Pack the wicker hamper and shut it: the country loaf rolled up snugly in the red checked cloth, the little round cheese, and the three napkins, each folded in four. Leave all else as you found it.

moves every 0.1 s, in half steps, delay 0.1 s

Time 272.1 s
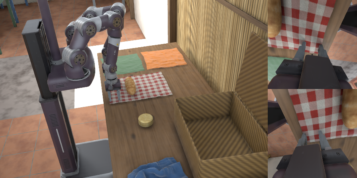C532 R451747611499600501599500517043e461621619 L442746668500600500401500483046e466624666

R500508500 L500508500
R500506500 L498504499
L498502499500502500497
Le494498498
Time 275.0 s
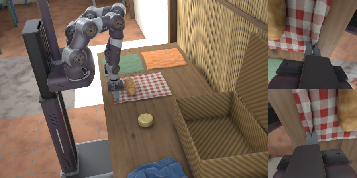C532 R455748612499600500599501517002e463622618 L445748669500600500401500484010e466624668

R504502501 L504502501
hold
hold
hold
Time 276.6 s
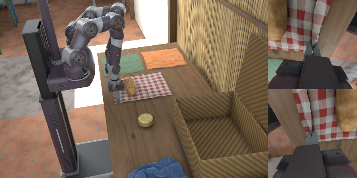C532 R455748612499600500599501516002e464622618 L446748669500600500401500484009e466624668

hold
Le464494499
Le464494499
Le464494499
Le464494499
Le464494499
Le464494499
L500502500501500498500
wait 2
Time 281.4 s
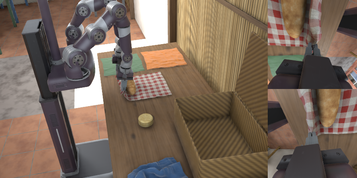C532 R466731615480598497596521516002e469605612 L456731669482598492403481484009e454606674

L512496504e484518489
Le476514486
L499496502e474514485
R497498501 Le474514485
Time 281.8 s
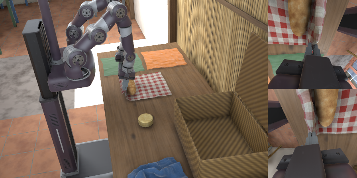C532 R467731615477597496596523516002e469606611 L459730670478597491404477484009e456606675

Le474514485
Le474514485
Le474514485
Le519502484
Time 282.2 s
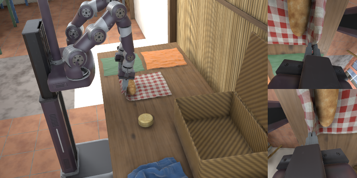C532 R467730615477597496596523516002e469606611 L459730670478597491404477484009e456606675

Re501502498 Le531498483
L498502499498500499500
hold
hold
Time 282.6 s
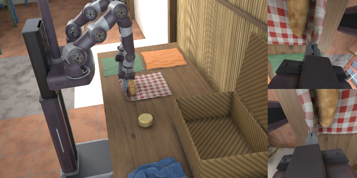C532 R467731615477597496596523516002e470605612 L459730670478597491404476484009e460605676

hold
hold
hold
hold
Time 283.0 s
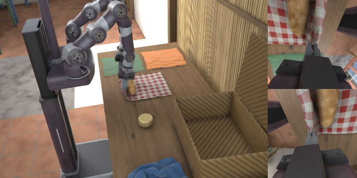C532 R467730615478597496596523516002e470605612 L459730670478597491404477484009e460605676

R498498499501500498500
R498498499504500498500 L497498501501500498500
R498498499505500496500 L497498501504502498500
R498498499506500495500 L497500498502502494500
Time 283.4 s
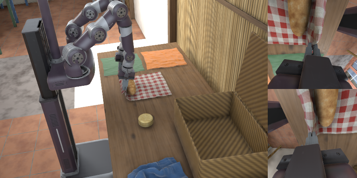C532 R467730615478598497596522517002e470605612 L459730671478597491404477484009e460605676

R498498499506500495500 L497500498500500490500
R500498500506502495500 L497498498496500488500e498494506
R498498499506502495500 L497498501495500489500
R498500499505500493500 L497498501495500489500e500496510
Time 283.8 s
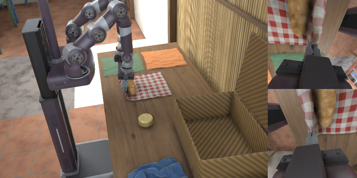C532 R467730615482598502597517517002e471604611 L459730670484598491403483485009e460604675

R498500499505500493500 L498498499497500491500
R498498499505500493500 L497498501498500492500
R497498498506500492500e501498498 L498498499498500492500e486500503
R497498501506500492500 L497498498500498490500
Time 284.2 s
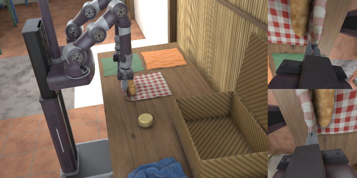C532 R468730615487599506598512517002e471603609 L459730670492599488402490485009e457603677

R498498499507502490500e499500497 L498500499501498488500e471500500
R498498499505502489500e448502474 L498498499501500488500
R501498498504500488500e430504468 L498498499501500488500
R500498500505500486500e412506461 L500498500501498488500
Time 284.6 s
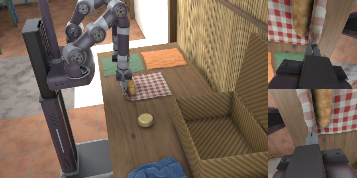C532 R467730615492599510598506516002e470603609 L459730670499599489401497484009e452603677

R500498500505502482500e394508456 L497500501502498490500
R502498501506502477500e384508454 L497498501504500491500
R503498499504502473500 L498498499506500492500
R506500492499502477500 L500498500506500495500
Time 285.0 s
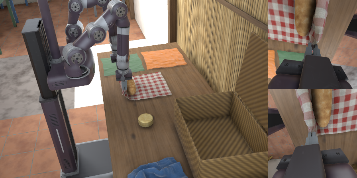C532 R467730616495599512599503516002e470603609 L459730670507599490402505483009e443604675

R502500494495500489500 L499498502506500495500
R500498500495500494500 L502498501507500497500
R500498500492500494500 L500498500510498500500
R502496501493500495500 L501498498510500500500
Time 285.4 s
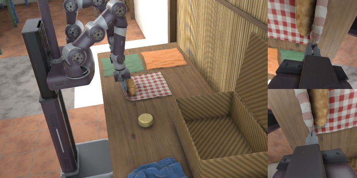C532 R468730615507599510598491516002e469603612 L460729671511599495402510483009e438605673

R502496501495500497500 L501498498
L500498500503500499500
hold
hold
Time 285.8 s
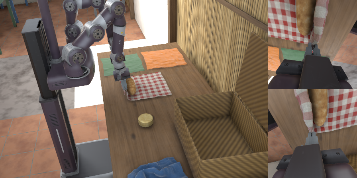C532 R469730615510599506598490516002e467603615 L460729671511599500402511484009e438605671

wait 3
R496500499
Re355518414
hold
R498500499
hold
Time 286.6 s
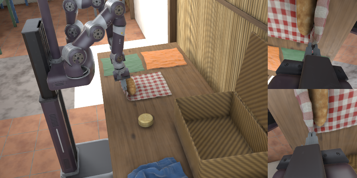C532 R469730615510599506598490516002e467603615 L460729671511599500402511484009e438605671

hold
hold
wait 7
R500498500499500502500 L498498499501500503500
R500498500498500503500
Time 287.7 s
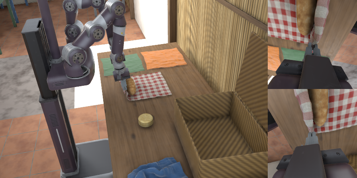C532 R469730615509599506598490516002e467603615 L460729671510600500402510484009e439604671

R503498499497500505500 L503498499501500506500
R504498501495500507500e499496497 L504498501502500508500e534496497
R506498502494500508500e499498497 L507498500503500509500e539496496
R506498502496500509500e501498496 L509498501504500512500
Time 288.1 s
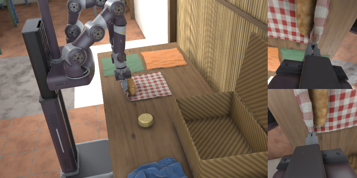C532 R470730616504600502599496516002e467602614 L462729671505600501401505484009e446603671

R507496500496500509500 L506496502502500511500
R509496501494500508500 L506498502503500509500
R507496500494500508500 L512496501502500508500
R506498502494500508500 L512496501500500510500
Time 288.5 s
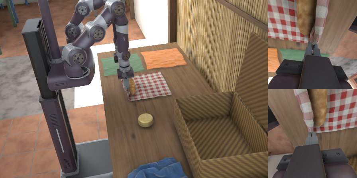C532 R472729616497600498599503517002e467602613 L463729671496600503401497484009e456603670

R510498502494500508500 L512498504500500510500
R510498502496500509500 L513498502499500509500
R510496502496500509500 L513496502499500509500
R510496502496500509500 L513496499499500509500
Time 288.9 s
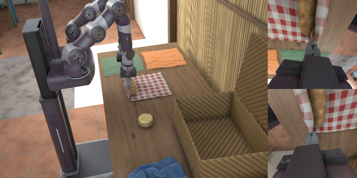C532 R474729616491600495598509516002e468603613 L466729672490599503402490483009e459603670

R513498502494500508500 L514498500499498509500
R513500502494500508500 L515500503499498509500
R513500502496500509500 L515500503498500510500
R515500503497500508500 L515500503498500510500
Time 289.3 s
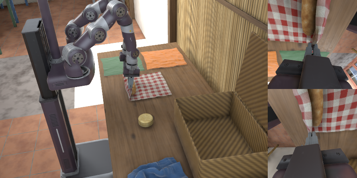C532 R477729617485598491597517516002e469605613 L469729672482598502403483483009e460605672

R513502502496500509500 L513502502499500509500
R513502502496500509500 L515502503499500509500
R515504503496500509500 L515504503499500509500
R517506504496500509500 L518504503499500509500
